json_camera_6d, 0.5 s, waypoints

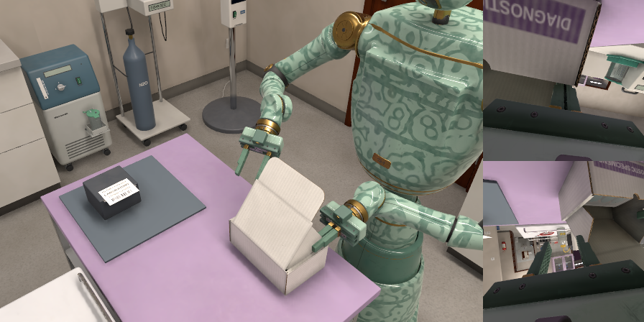R 18 35 1164, -38 87 -30, 91 30 -28, 47. L 174 200 1045, -78 49 -40, 62 48 -62, 2. Base. Camera 911, -1 -78 -62
{"right": {"position": [0.018, 0.035, 1.164], "rotation": [0.158, 0.383, 0.910, 0.912, 0.297, -0.283], "gripper": 0.047}, "left": {"position": [0.174, 0.200, 1.045], "rotation": [0.115, 0.725, 0.679, 0.621, 0.481, -0.619], "gripper": 0.002}, "base": [0.000, 0.000, 0.000]}

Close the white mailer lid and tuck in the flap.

{"right": {"position": [-0.013, 0.004, 1.105], "rotation": [-0.102, 0.029, 0.994, 0.994, -0.030, 0.103], "gripper": 0.060}, "left": {"position": [0.174, 0.201, 1.045], "rotation": [0.118, 0.724, 0.680, 0.622, 0.480, -0.619], "gripper": 0.000}, "base": [0.000, 0.000, 0.000]}
